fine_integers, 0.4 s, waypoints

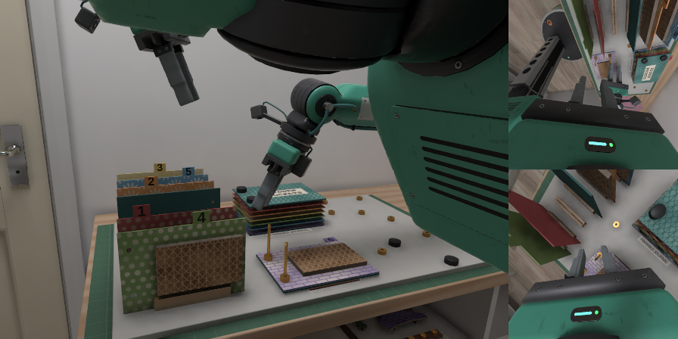R 488 116 976, 13 41 -90, 79 -60 -16, 31. L 437 261 1176, -14 -34 -93, 92 -40 1, 28. Base. Camera -116 355 1211, 91 -33 -26, -34 -94 2
48825,11635,97635,-25174,-11951,-4325,3089,43658,26093,117603,24214,15824,-4533,2806,0,0,0

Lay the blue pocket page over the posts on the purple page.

56788,12396,97907,-20613,-13942,-7128,3089,43656,26105,117600,24216,15823,-4529,2806,4,0,1
